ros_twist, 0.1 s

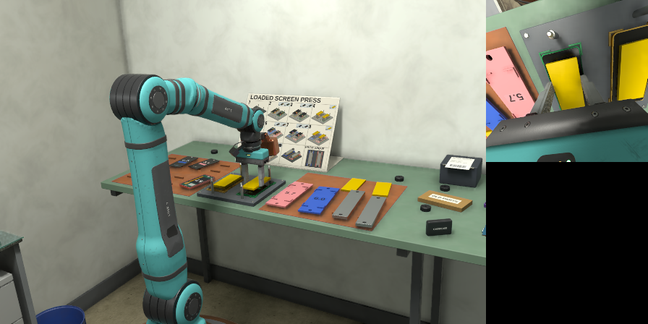R 532 -152 45, 0 0 -100, 33 94 0, 51. Base. Camera -1101 -532 683, 92 23 -32, 22 -97 -7

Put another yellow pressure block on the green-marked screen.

twist: {linear: {x: 0.001, y: -0.003, z: -0.028}, angular: {x: 0.00, y: 0.00, z: 0.04}}
gripper: {position: 0.047}
cmd_vel: {linear: {x: 0.000, y: 0.000}, angular: {z: 0.00}}
